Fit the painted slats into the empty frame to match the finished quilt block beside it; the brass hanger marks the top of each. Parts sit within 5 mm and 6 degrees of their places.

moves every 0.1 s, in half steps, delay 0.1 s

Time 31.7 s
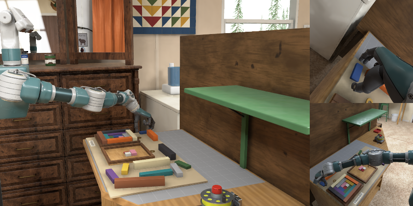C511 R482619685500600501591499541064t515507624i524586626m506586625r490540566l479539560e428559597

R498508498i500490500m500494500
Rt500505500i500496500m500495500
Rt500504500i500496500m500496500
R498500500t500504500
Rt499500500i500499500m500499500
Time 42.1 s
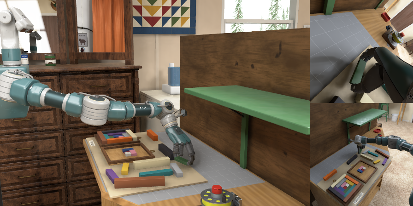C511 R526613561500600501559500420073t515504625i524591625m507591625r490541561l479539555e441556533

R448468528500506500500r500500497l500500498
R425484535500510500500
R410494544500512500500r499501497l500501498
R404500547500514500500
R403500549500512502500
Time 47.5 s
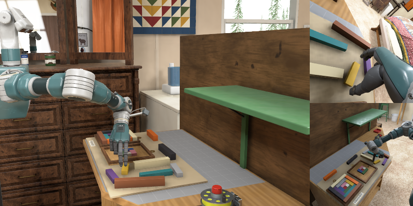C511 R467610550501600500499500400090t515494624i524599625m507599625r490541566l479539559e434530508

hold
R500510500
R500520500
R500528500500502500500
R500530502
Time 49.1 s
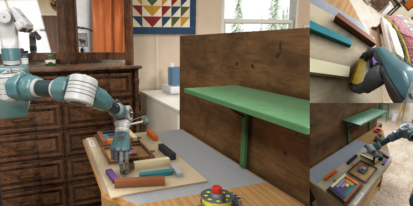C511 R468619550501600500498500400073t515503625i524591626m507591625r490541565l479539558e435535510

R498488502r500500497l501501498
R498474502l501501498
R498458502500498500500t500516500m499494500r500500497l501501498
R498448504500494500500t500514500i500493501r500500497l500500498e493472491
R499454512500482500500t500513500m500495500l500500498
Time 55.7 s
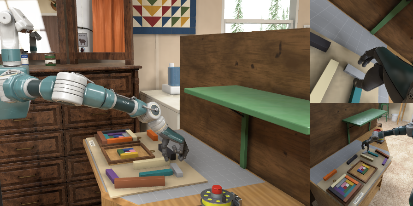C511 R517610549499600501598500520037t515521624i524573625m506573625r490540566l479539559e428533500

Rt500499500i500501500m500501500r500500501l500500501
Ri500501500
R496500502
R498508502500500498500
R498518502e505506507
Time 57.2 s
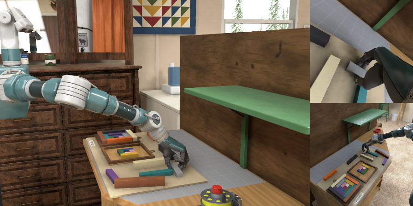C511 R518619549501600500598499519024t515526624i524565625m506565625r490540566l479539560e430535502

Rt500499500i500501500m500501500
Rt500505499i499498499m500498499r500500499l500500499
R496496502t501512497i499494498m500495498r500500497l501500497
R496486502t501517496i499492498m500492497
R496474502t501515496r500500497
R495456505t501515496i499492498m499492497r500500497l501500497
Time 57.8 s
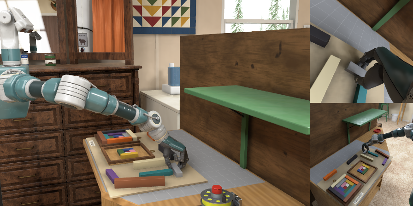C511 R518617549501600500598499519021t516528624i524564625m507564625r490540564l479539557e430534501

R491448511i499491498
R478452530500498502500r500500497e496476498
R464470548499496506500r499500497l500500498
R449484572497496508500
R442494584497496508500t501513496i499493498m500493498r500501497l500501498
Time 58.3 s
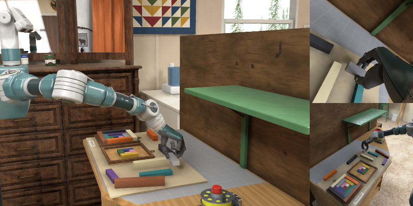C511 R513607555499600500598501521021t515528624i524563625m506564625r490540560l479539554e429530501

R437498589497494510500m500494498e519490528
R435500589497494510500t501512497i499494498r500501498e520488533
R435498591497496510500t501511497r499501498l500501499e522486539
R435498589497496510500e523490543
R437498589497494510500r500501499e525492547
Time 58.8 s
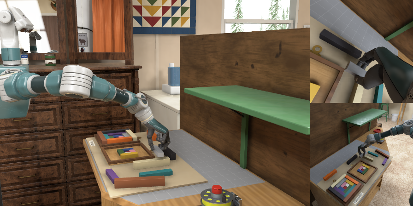C511 R499607576492600497597509524021t515528624i524563625m506564625r490541557l479540552e433527507

R437502589497494510500e526494553
R439510585497496508500t501513497r500502499l500501499e525496557
R444512578497496508500
R459510557499496506500
R471506537500498504500
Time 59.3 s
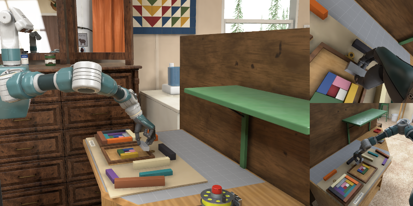C511 R482609599484598494594517528021t515528624i524563625m506564625r490543556l478542551e440526522

R486502516
hold
R498498502t500512497m500495498
hold
hold
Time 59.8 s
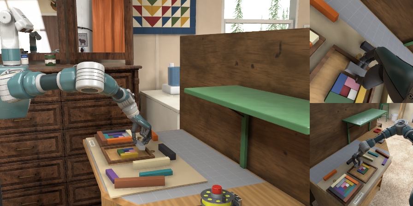C511 R480610602483598494594518529021t515528624i524563625m506564625r490543556l478542550e440526524

R496504500t501511497
R494512499500498498500
R494522499
R496526502
R494522501
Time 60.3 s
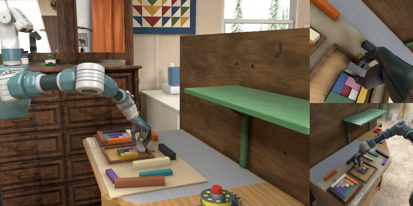C511 R479612602483598494594518530021t515528624i524563625m506564625r490543556l478542550e440527524

R492514499
R492510499
R496506500
R498504502
Rt502512497m500494498
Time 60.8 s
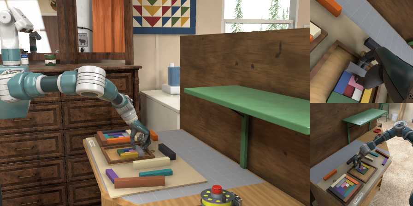C511 R478616602483598494594518529021t515528624i524563625m506564625r490543556l478542550e441530524

hold
hold
Rt500506499i499497499m500497499
Rt499500500i500499500m499500500
Rt499499500i500501500m500501500
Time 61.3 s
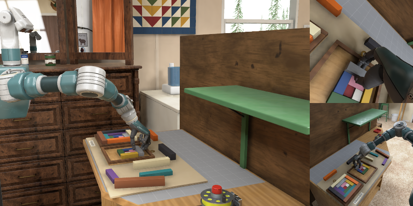C511 R478617602483598494594518530021t516527624i524563625m507564625r490543556l478542550e441530524

Rt500499500i500502500m500502500
Rt500498500i500503500m500503500
R498494500t500498500i500503500m500503500
R498486500t500496500i500505500m500505500r500498504l500498503
R496476500t500498500i500503500m500503500r500499503l500499503
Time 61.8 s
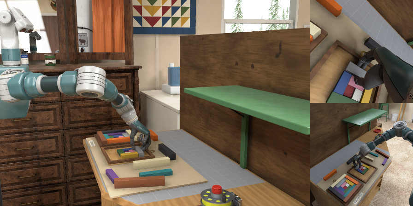C511 R478616602483598494594518530027t515525624i524566625m506567625r490543556l478542550e441530524

R493464489t500496500i500506500m500505500r500498507l501498506e490478479
R487458470502498498500t500498500r500500504l500500504e482476462
R477468443502498496500r500499503l500499502e470484432
R469484420503496494500r500500502l500500502e458500410
R463494403503496494500r500500502e446506399
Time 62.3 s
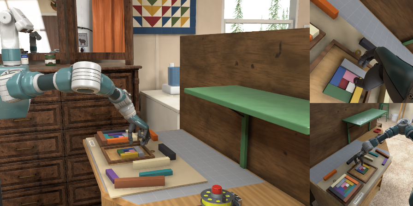C511 R476608593485599495594515531037t515521624i524573625m506573625r490541562l478540556e435525511

R462498399503496494500r500500502e434510395
R460500400505496493500r500500502l501500502e420530392
R462500401503494492500e410540394
R462498397503494492500r500499501
R462500397503494494500r500499501l500499501
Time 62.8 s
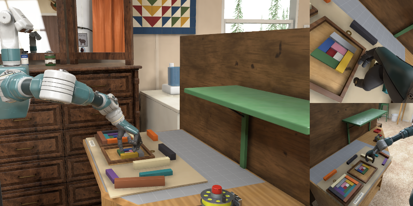C511 R467608567492600498593508535038t515521624i524573625m506573625r490541565l479540559e414532484

R462500399503496494500
R464502401503496492500
R465506405503496492500
R466510411503496494500
R476508435502498496500
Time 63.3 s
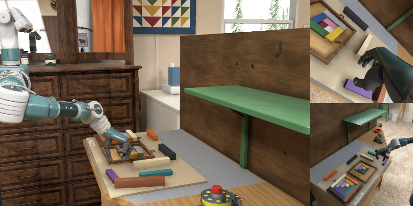C511 R459608544498600500592501539038t515521624i524573625m506573625r490540566l478539560e389539470

R485506458500498496500e441516487
R492502483e470512494
hold
R498500502
hold
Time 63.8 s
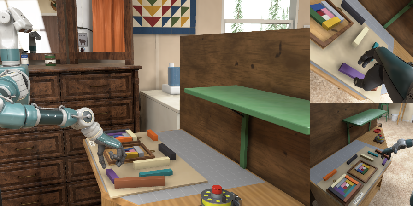C511 R456610533501600501592499540038t515521624i524573625m506573625r490540566l478539560e375543467

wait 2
R500510500
R502520496
R502528496
R500530500500500502500
R498528502
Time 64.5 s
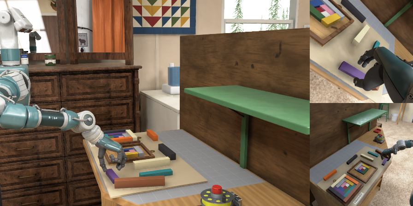C511 R456613533501600501592499540038t515521624i524573625m506573625r490540566l478539560e376543467

R498522502t500503500i500498500m500497500
R498514502t500505500i500492500m500495500
Ri500496500m500495500
R498502502t500504500i500495500m500495500
Rt500504500i500496500m500495500
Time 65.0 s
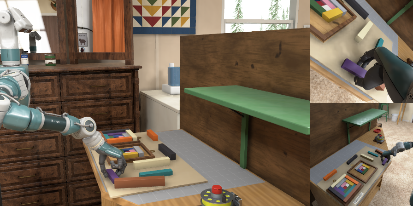C511 R456619533500600501592500540029t515525624i524568625m506569625r490540566l478539560e379542467

Rt500504500
Rt500501500i500499500m500499500
Rt501508498i499497499m500497498r500500499l500501498
Rt501514496i499494498m500494497r500500497l501500497
R498498502t501516495i499493498m500492497l501501497
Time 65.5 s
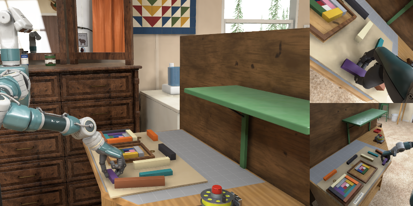C511 R456619533500600501592500540022t515528624i524565625m506565625r490540565l478539559e379542467

R498486502t501516496i499492498r500500497l501501497
R498472502t501515496m499492498r500500497
R499456508498496498500m499492497l500500498
R500448516498492498500r500500497l500500498
R501456538496480500500t501514496i499493498m500493497l500500498
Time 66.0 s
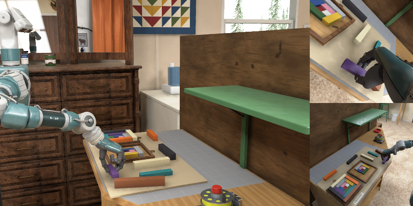C511 R457612533501600500591499542021t515529624i523565625m506564625r490540561l479540555e377542467

R502472565496466500500t501513496r500501497l500501498
R507488592494452499500t501512497i499494498m500494498l500501498
R509496606492444499500r500501498l500501498
R508498614492442501500t501512497
R506498614492442501500r499501499l500501499
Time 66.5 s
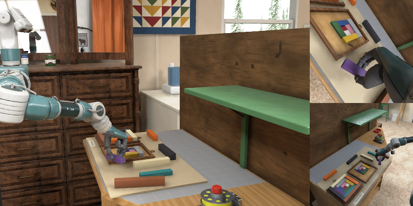C511 R458607553502600495570502572021t515529624i523564625m506564625r490541557l478541552e392538471

R507498612492440501500r499501499
R507498612492440501500e605472579
R509498612492442503500
R509498612492442503500r500501499
R507502612489442505500
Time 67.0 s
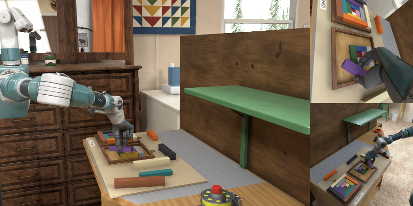C511 R461607584504599488520511597021t515529624i523564625m506564625r490542556l478542551e425531495

R507502612491442505500
R507506608491444505500e568508619
R506510597491448505500
R503508573494460503500
R500506546498474502500
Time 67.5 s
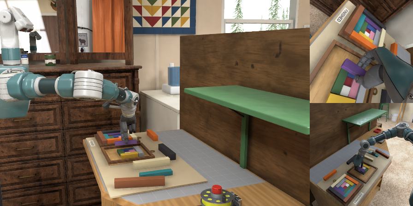C511 R463609608505598482476518595021t515529624i523564625m506564625r490543556l478542551e439532519

R500502520500488500500
hold
hold
hold
R498504504
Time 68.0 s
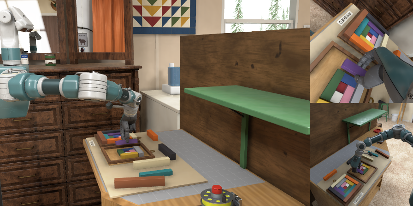C511 R464610612506598482469519593021t515529624i523564625m506564625r490543556l478542551e442535526

R498512504498500500500
R498522504
R498526500
R498522496t500513497i500494499
R499516494
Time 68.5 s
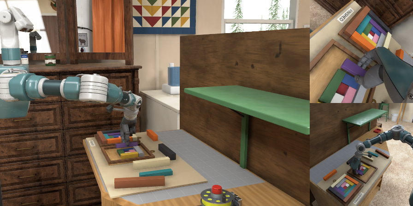C511 R464614612506598482469519593021t515529624i523564625m506564625r490543556l478542551e442537528

R498510496
R498508500t500511497i499495499
Rt500510497m499495498
Rt500508498i500497499m500496499
Rt500507498
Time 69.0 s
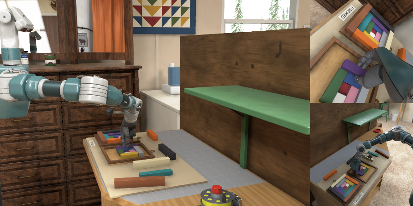C511 R464617611506598482469519593021t514529624i523564625m506565625r490543556l478542551e442538527

hold
Rt500505499i500498500m500497499
Rt500502500i500499500m500499500
R496500502t500499500i500501500m500501500
Rt500499500i500501500
R498498500t500498500i500502500m500502500
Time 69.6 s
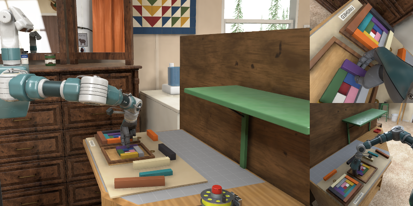C511 R464617612506598482469519593023t514527625i524565626m507565626r490543556l478542551e442538527

Rt500498500i500503500m500503500
R498496502t500496500i500506500m500506500r500499501l500499501
R498488502r500497503l500500503e502490502
R498476500t501499500i499501500m500501500r500498506l501498505
R503462488502500502500t501497500i499503500m500503500r500500505l500499503
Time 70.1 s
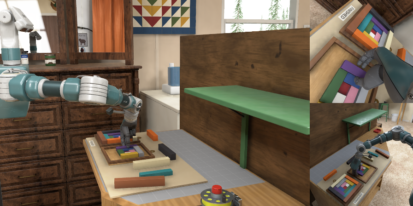C511 R464616611506598482469519593033t514523624i524571626m507571626r490541557l478542552e442537527

R510456471504500502500r500500503l501498504
R523468444506500503500r500500502
R534484421506500501500r500500502l501499503e475504437
R542494406508502503500r500500502e473512436
R542498402510502503500r500500502l500500502e471512438
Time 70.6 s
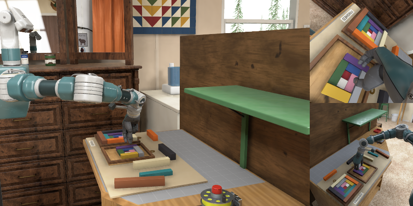C511 R468608601505599485469516594038t515521624i523574626m507574626r490540563l479539558e439536518

R542500402510502503500r500500502e470516444
R542498400510500503500r500500502e473512452
R542498400510500503500
R544498401510502503500
R542500400508502503500
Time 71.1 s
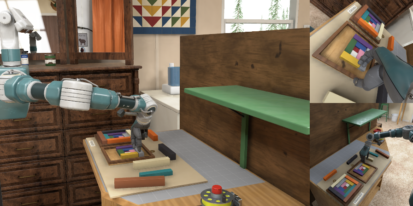C511 R480608576502600494469506595038t515520624i523574626m507574626r490540566l478539560e431539504

R542500400508502503500
R542500400508502503500e493510493
R544500403510502503500e503510506
R542504406508500503500e508512517
R536510416508500503500e517520528
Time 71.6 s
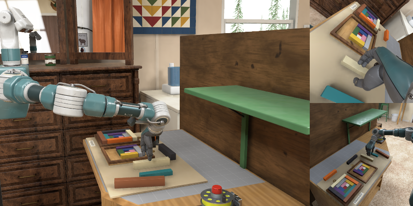C511 R491608550499600503471497596038t515520624i523574626m507574626r490540566l478539560e428542500

R528508437506500501500
R517504460
R506500483500500500500
hold
hold
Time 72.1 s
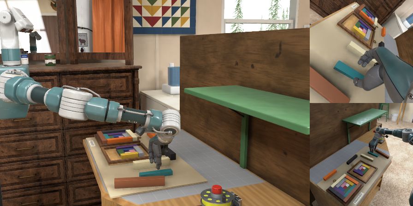C511 R498610536498600508471492595038t515520624i523574626m507574626r490540566l478539560e431545504

hold
R496508503498502500500
R497520506
R498530504
R498530504
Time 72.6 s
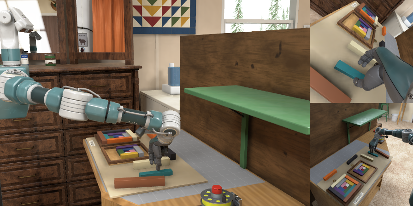C511 R498612536497600507472492596038t515520624i523574626m507574626r490540566l478539560e431546505

R496526502
R496520502500500498500t500503500i500497500m500497500
R496512502t500505500i500494500m500494500
R496506502t500505500
Rt500505500i500494500m500494500
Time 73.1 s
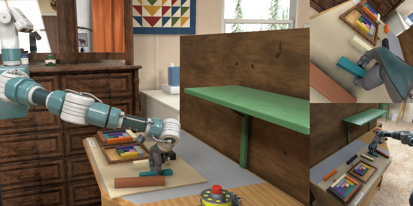C511 R498619536498600507472492596031t515524624i523570626m507570626r490540566l478539560e432550507

Rt500504500i500495500m500495500
Rt500504500
Rt500504499i500497499m500497499r500500499
Rt501510497i500495498m499495498r500500497l501500498
Rt501515496i499493498m499493497
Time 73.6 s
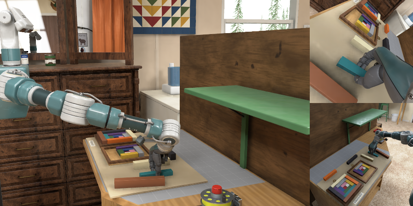C511 R498619536498600507472492596023t515527625i523565626m507565626r490540566l478539560e432550507

Rt501513496i499494498m499494497r500500497l501500497
Rt501514496r500500497
Rl501500498
R494498503i499493498m500494498r500500497l500500498
Rt501515496l500500498
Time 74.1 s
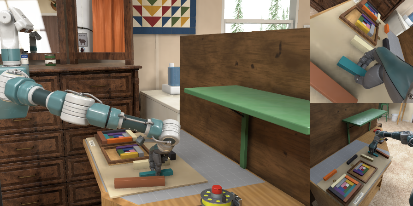C511 R498619536498600507472492596021t515529624i523565625m506564625r490540561l479539556e432550507

Rm500493498r500500497l500500498
Rr500501497l500501498
hold
R498490502t501514496l500501498
R496478502
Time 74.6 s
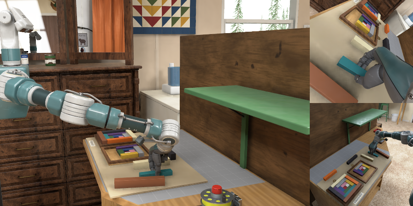C511 R498619536498600507472492596021t515529624i523564625m506564625r490541557l479540553e432550506

R494462503500502500500t501512496i500494498m500494497r500501499l500501498
R491448505500506500500t501512497
R484448518500514498500m500494498l500501499e477466461
R467462536500528496500t501514496i499494499r499501499
R449480556500542496500t501515496i499493499m499494498
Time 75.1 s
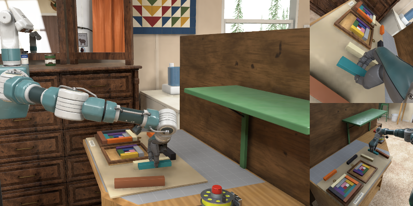C511 R496609539499600507478493597021t515528624i524564625m507564625r490542556l478542551e429545501

R435492569503554494500t501516495i499492498m499492497r499501499
R430498578505560495500t501515496
R428500580505564495500
R435498575507558495500t501513497i499493499m500493498
R446496564507548495500t501512497i499494499m500494498
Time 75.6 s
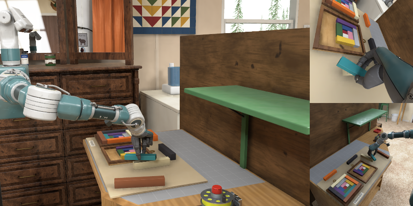C511 R481608556507599507527491596021t515529624i524564625m506564625r489543556l478542551e412540483

R455498553506540497500m500495498
R458498549504536498500t501510497i499495498
R458500547504534498500t501508498i499496499m500496499
R458498547504534497500t501507499i499497499m500497499
R458500547506536497500t501508498r500500501l501500501
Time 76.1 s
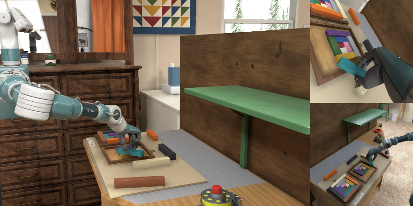C511 R470607569513599508556486581021t515528624i523564626m506564625r489543556l478542551e407539480

R453500553506542497500i500496499
R448502562506550497500e529548526
R443502572509554495500
R441508571509556495500
R450506564509550495500t501509498m500496498
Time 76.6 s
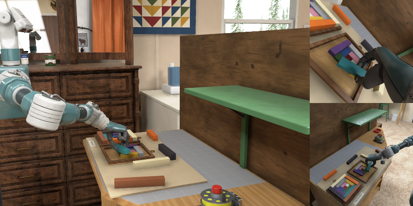C511 R458608584519598508583480552021t515528624i524564626m507564625r490543557l478542551e414548485

R462506546506536497500r500501499
R477504525504522498500
R489502509t501510498i499495499l500500499
hold
Rm499495499
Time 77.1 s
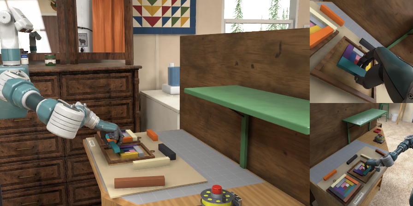C511 R451610592522597508592477530021t515528624i524564626m507564625r490543556l478542551e424558498

Ri499495498
Rt501509498m500496499
Rt501507499i500496499m500497499
R500500502t501507498l500500501
R500502502r500499501
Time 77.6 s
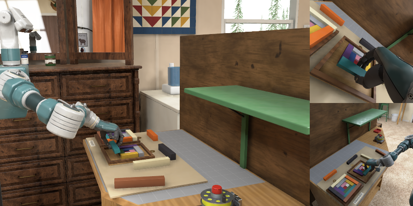C511 R451610592522597508592477531022t515528625i524564626m506564625r490543556l478542551e424558498

Rt500506498i499497499m500498499
Rr500499502l501499501
Rt501507499i499496499m500497499l501499501
Rt501511498i499495499m500496499
R496504500502502496500t501513497i499494498m500494498r500501499
